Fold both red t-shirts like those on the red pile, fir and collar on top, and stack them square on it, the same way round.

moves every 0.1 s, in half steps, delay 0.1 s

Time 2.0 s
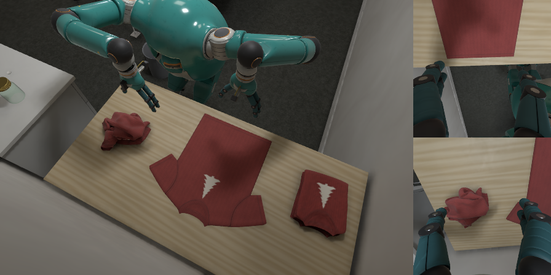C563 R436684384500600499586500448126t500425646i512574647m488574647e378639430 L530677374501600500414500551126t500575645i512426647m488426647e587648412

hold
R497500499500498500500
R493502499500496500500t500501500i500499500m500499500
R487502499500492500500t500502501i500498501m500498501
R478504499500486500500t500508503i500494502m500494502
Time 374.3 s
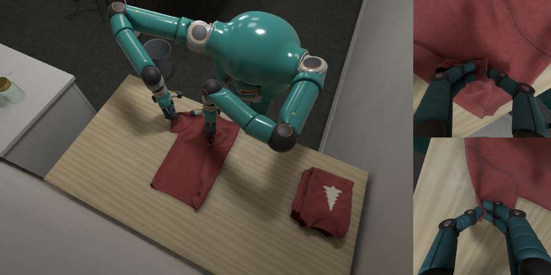C563 R463727393525596488502487401000t500494643i512507645m488508646e413655464 L503727374497598482483517597024t500521645i512480647m488480647e559664334

L501478497t500504500i500496500m500496500
L501470493
L502466490t500503500i500497500m500497500
R500500500498498501500 L502466484501496502500m500498500
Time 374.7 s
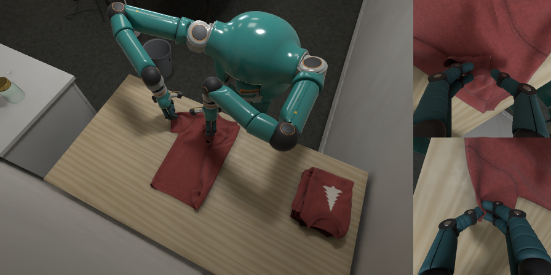C563 R463727393525596488502487401000t500494643i512507645m488508646e413655464 L503723373497598482483517597031t500525646i512477647m488477647e560661334

R500498500496494502500 L504468479501492502500
R503490497496490502500 L507468471502488504500
R505484496495486502500 L508470464502484505500
R506476495495484504500 L512474453502482505500
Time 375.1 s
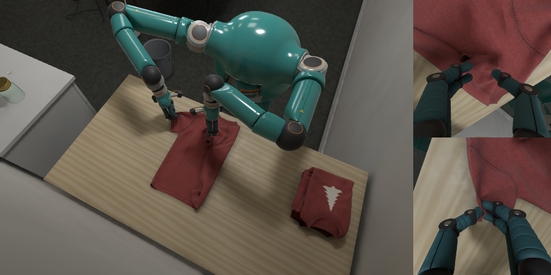C563 R463726393525596487507485401000t500494643i512507645m488508646e413655464 L504715368496598483477516596034t500526646i512475647m488475647e565657332

R508472494495484504500 L513476446502482505500
R511468491495484502500 L513478442502482505500
R513466490495484502500e500488491 L514480439502482505500e547488488
R513466490495484502500 L514484439502482505500
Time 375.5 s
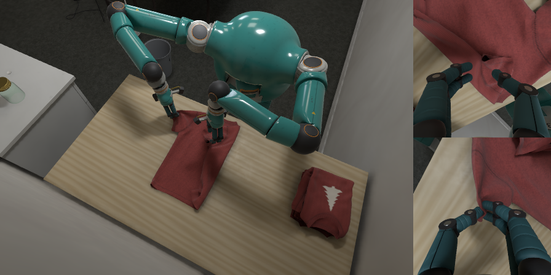C563 R465720392524596486519482404000t500494643i512507645m488508646e413654463 L507710357494599484463513592034t500526646i512475647m488475647e574656329

R516470491495484502500 L514486439502482505500
R515474489494482505500 L513488440502478505500
R515474489494480507500 L510490443504476505500
R518474487495480509500 L509492441505474506500
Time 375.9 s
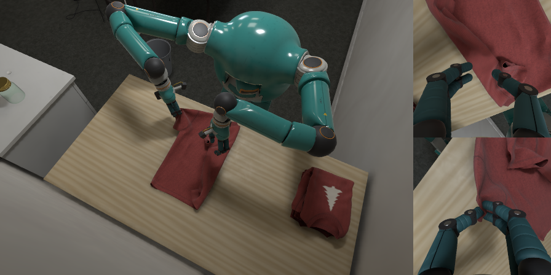C563 R468713389523596485532478408000t500494643i512507645m488508646e413653460 L510706344492599485450509586034t500526646i512475647m488475647e584655326

R522476486495478509500 L508494439506474508500
R524476485495476509500 L507494438508474508500
R526476484495476509500 L506494440507474506500
R528480483495478509500 L507494442507474506500
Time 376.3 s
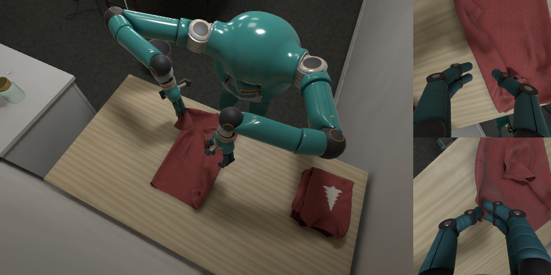C563 R473708386519597485548477415000t500494643i512507645m488508646e413653452 L512705331490599488433502575034t500526646i512475647m488475647e591656325

R528482483493478510500 L506496445506474508500
R529484483493476510500 L506498449506476508500
R532488484495476509500 L505500456505476506500
R532490484498474510500 L504500459506476504500
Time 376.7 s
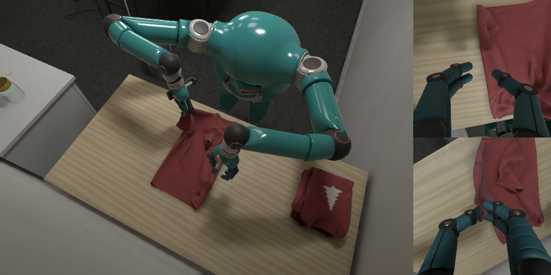C563 R479703383515597483564478426000t500494643i512507645m488508646e414653441 L514704319486599491420494560034t500526646i512475647m488475647e595658325

R536492482497472512500 L504500459506476504500
R538492481497472512500m500494498 L503500462504476505500
R539492480497472512500 L503500463504476505500
R539494480497474512500e531488436 L502500466505476506500
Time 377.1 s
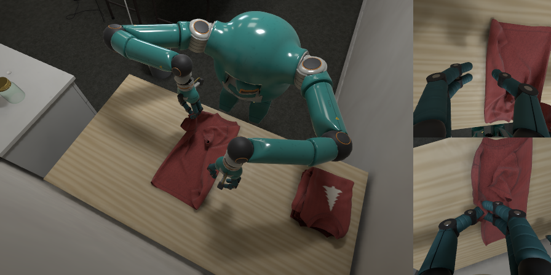C563 R486702379510598484579482442000t500494643i512507645m488507646e418653427 L515704310484599493411489544034t500526646i512475647m488475647e596659325

R540498482498474514500 L502500471505478506500
R538498483499472513500 L502500475504480505500
R536502482499472512500 L500500480503484503500
R537506484500472511500 L499500483503488503500
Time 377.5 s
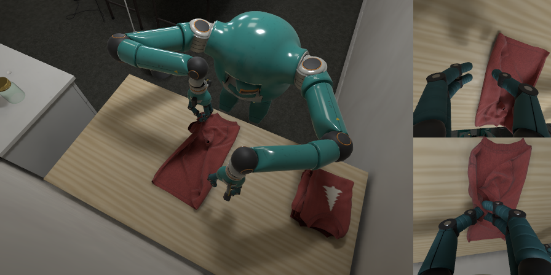C563 R495701375503599483591490460000t500494643i512507645m488507646e425651413 L515704303482598494405484528034t500526646i512475647m488475647e597660324

R538508483500472511500 L500502485503490503500
R538512483500472511500 L502504484502492504500
R537514486500472511500 L501504487502492504500
R536516486500472511500 L500504489503490503500
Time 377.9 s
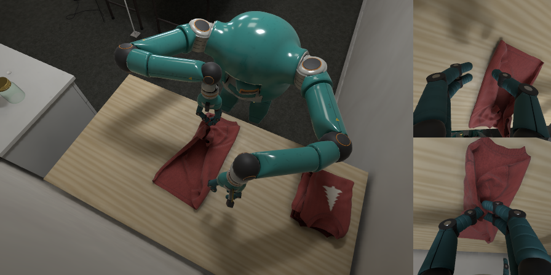C563 R503702371498599484598499480000t500494643i512507645m488507646e433651402 L515705299480598494404481520034t500526646i512475647m488475647e597660324

R536518486500472511500 L499504492503490503500
R535522485501472508500 L499504494503494501500
R537524486503470507500 L499504494500496500500
R536530486504470509500 L498506495500496500500
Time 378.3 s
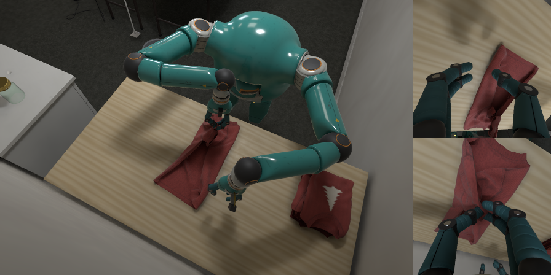C563 R511706368494598484600506502000t500494643i512507645m488507646e442653393 L515705297478598495403479513034t500526646i512475647m488475647e597661324

R536534486504472509500 L498506496500496500500
R530538489504472509500e537514475 L498504496500496500500
R527538492504472509500e531512477
R520534496505474506500
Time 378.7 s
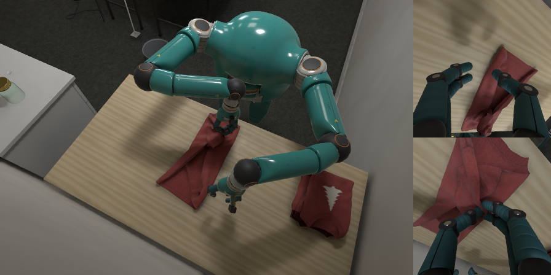C563 R519714365490598485596513524000t500494643i512507645m488507646e451656386 L515706296478598495403479510034t500526646i512475647m488475647e597661324

R514532496504476505500
R509528496502480504500
R506522499502484504500
R504514498501490502500 L500500500
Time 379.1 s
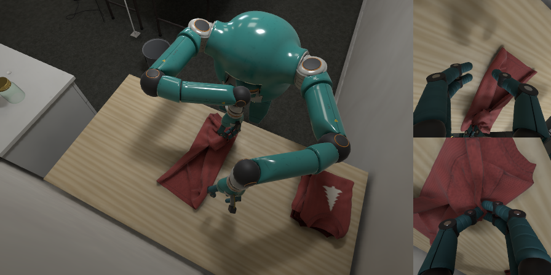C563 R522721364488598486589517542000t500494643i512507645m488507646e455660383 L515707296479598495403479510034t500526646i512475647m488475647e596661324

R502508499500494500500
hold
hold
R500500500
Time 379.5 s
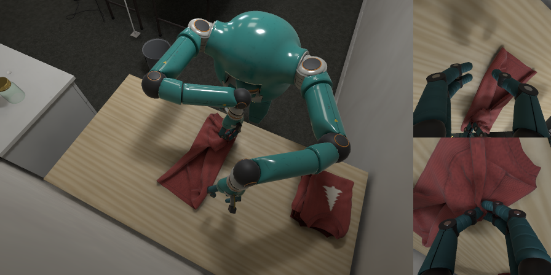C563 R522723364488598486587517546000t500494643i512507645m488507646e456661382 L515707296478598494403479510034t500526646i512475647m488475647e596661324

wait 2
R502504499
R504508498
R505514498
R508516499
R506514499
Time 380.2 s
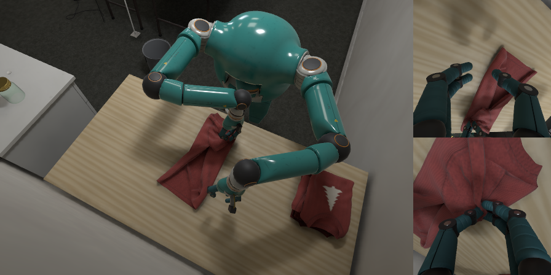C563 R523725363488598486587517546000t500494643i512507645m488507646e457662382 L515707296478598494403479510034t500526646i512475647m488475647e596661324

R504510498
Rt500503499i500497499m500497499
Rt500496501i500503501m500503500
Rt500491502i500506501m500506501
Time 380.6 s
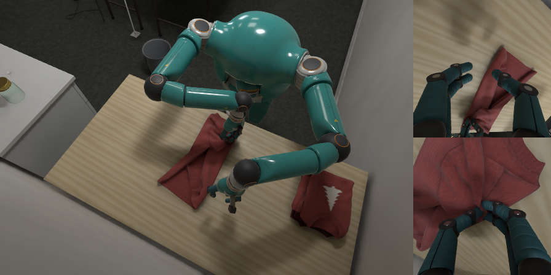C563 R524727363488598486587517546000t500494644i512507645m488507646e458663381 L515707296478598494403479510034t500526646i512475647m488475647e596661324

Rt500491502i500507501m500507501
Ri500505501m500505501
Rm500502500
hold
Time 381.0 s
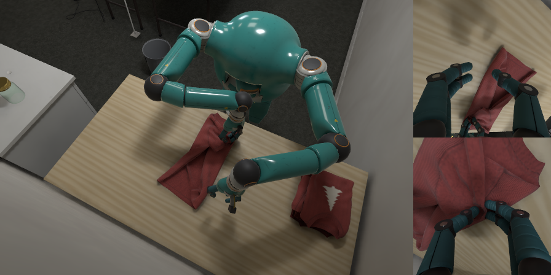C563 R524727363488598486587517546012t500485646i512514647m488514647e458663381 L515707296478598494403479510034t500526646i512475647m488475647e596661324

Rt500496500i500504500m500504500
Rt500495500i500505500m500505500
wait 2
Rt500497500i500503500m500504500
Rt500496500i500504500m500505500
